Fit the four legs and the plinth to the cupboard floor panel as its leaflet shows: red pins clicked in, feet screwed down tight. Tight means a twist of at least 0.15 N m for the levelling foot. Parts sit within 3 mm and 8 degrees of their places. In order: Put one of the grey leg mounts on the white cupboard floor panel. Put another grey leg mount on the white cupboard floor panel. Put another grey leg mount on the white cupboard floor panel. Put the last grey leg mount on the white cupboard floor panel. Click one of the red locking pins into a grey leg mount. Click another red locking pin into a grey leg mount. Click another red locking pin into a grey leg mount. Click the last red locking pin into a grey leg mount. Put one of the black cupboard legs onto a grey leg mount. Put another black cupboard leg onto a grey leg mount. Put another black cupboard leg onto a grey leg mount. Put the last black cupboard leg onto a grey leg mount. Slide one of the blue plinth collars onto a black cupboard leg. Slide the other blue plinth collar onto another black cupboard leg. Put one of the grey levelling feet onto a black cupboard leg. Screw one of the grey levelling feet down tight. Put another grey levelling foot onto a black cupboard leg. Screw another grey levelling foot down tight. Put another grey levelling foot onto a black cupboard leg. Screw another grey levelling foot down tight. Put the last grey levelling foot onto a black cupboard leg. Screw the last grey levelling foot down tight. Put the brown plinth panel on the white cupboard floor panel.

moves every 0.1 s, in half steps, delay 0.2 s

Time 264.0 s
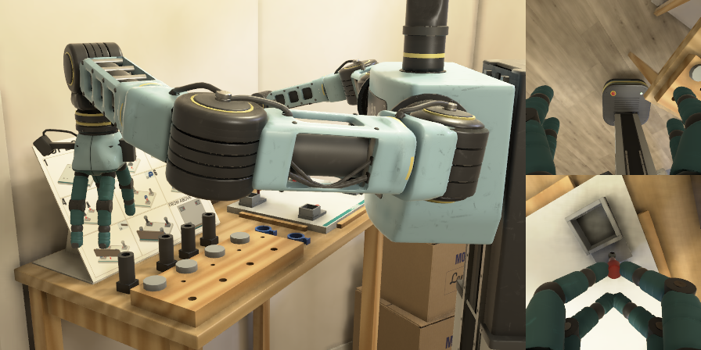C515 R499622661500600500448500586007t518489630i519513630m481505630r481495630e557546614 L441578463500600500506500600112t519566631i519434631m481434631r481566631e486536402

R501498496
hold
R503498499
hold
R501502498
R499506497
R499508497
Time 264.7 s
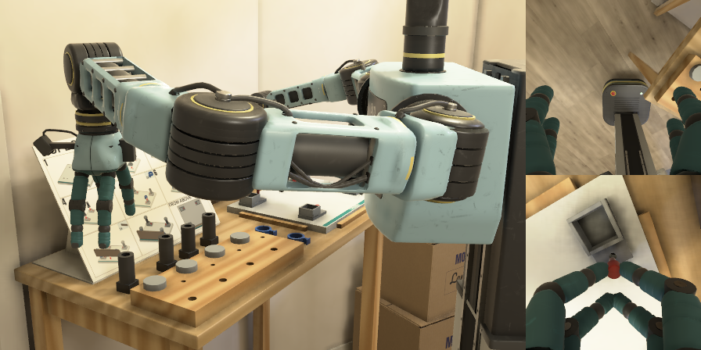C515 R499622660500600500448500586007t518489630i519513630m481505630r481495630e557546614 L441578463500600500507500600112t519566631i519434631m481434631r481566631e486536402

R501506498
R501506498
R503506499
hold
